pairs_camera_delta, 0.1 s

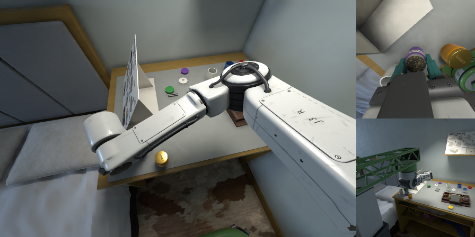R -165 126 485, 3 43 90, 97 21 -13, 53. Base. Head -12 58. Camera 542, 0 -53 -85

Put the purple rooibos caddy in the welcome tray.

position x=+0 y=-15 z=-23 rotation rx=+0.0 ry=-0.1 rz=+0.1 grip=-12 | base forward=+0 left=+0 turn_left=+0.0
